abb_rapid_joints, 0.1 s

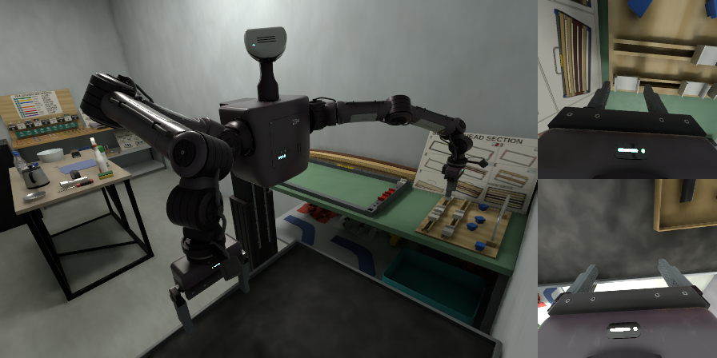R joints -3 123 -7 107 -69 29 111, 387 -475 1042, 0 0 -100, 0 -100 0, 110. L joints 94 34 133 40 60 35 9, 489 629 857, 0 0 -100, 2 -100 0, 60. Torso joints 733. Base. Camera 732 -625 1441, -69 60 -40, 68 72 -9
T_ROB_R: MoveAbsJ [-2.6,123.5,-7.4,107.1,-69.4,28.9,111.0], vmax, fine, tool0;
T_ROB_R: g_MoveTo 110.0;
T_ROB_L: MoveAbsJ [93.6,33.6,132.8,40.1,59.5,34.7,8.6], vmax, fine, tool0;
T_ROB_L: g_MoveTo 60.1;
Set_torso [732.9];
Set_base [0.0,0.0,0.0];

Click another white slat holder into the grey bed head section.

T_ROB_L: MoveAbsJ [91.9,34.2,134.0,38.9,58.9,34.5,8.6], vmax, fine, tool0;
